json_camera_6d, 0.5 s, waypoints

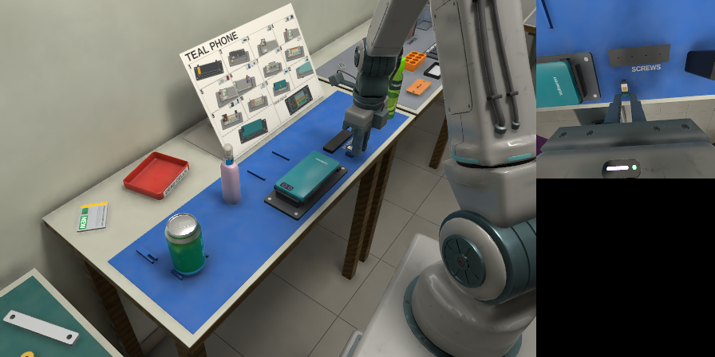R 210 -70 959, 0 75 66, 63 -51 59, 16. Base. Camera 1359, 0 -75 -67
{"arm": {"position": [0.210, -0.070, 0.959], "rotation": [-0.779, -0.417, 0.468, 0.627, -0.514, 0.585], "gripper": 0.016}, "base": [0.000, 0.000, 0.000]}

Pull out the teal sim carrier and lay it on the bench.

{"arm": {"position": [0.209, -0.059, 0.967], "rotation": [-0.779, -0.417, 0.469, 0.627, -0.514, 0.585], "gripper": 0.000}, "base": [0.000, 0.000, 0.000]}
